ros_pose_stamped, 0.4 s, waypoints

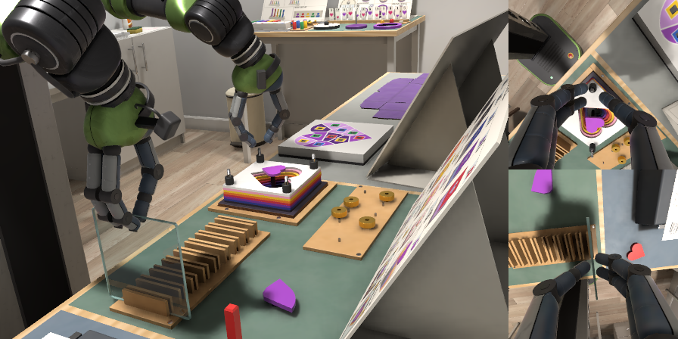R 407 -189 138, 0 -7 -100, -1 -100 7, 7, tips 0 -13 145, 12 11 147, -12 11 147. L 346 230 96, -8 4 -100, 77 64 -3, 16, tips 0 17 146, 12 -16 147, -12 -16 147. Base. Camera 850 -637 414, -48 80 -36, 87 49 -8
right_pose: {position: {x: 0.4069, y: -0.1891, z: 0.1381}, orientation: {x: 0.999, y: -0.004, z: 0.000, w: 0.034}}
right_gripper: {position: 0.0069}
right_thumb: {thumb_x: 0.0000, thumb_y: -0.0127, thumb_z: 0.1452}
right_index: {index_x: 0.0115, index_y: 0.0113, index_z: 0.1466}
right_middle: {middle_x: -0.0115, middle_y: 0.0112, middle_z: 0.1466}
left_pose: {position: {x: 0.3461, y: 0.2299, z: 0.0957}, orientation: {x: -0.423, y: -0.905, z: -0.002, w: 0.044}}
left_gripper: {position: 0.0163}
left_thumb: {thumb_x: 0.0000, thumb_y: 0.0171, thumb_z: 0.1458}
left_index: {index_x: 0.0115, index_y: -0.0161, index_z: 0.1467}
left_middle: {middle_x: -0.0115, middle_y: -0.0164, middle_z: 0.1471}
base: {forward: 0.0000, left: 0.0000, turn_left: 0.000}

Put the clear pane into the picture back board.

right_pose: {position: {x: 0.4069, y: -0.1892, z: 0.1381}, orientation: {x: 0.999, y: -0.001, z: 0.002, w: 0.034}}
right_gripper: {position: 0.0000}
right_thumb: {thumb_x: 0.0000, thumb_y: -0.0088, thumb_z: 0.1452}
right_index: {index_x: 0.0115, index_y: 0.0063, index_z: 0.1466}
right_middle: {middle_x: -0.0115, middle_y: 0.0062, middle_z: 0.1466}
left_pose: {position: {x: 0.3514, y: 0.2252, z: 0.1000}, orientation: {x: -0.223, y: -0.975, z: 0.011, w: 0.014}}
left_gripper: {position: 0.0686}
left_thumb: {thumb_x: 0.0000, thumb_y: 0.0462, thumb_z: 0.1459}
left_index: {index_x: 0.0115, index_y: -0.0448, index_z: 0.1468}
left_middle: {middle_x: -0.0115, middle_y: -0.0448, middle_z: 0.1472}
base: {forward: -0.0005, left: 0.0003, turn_left: 0.000}
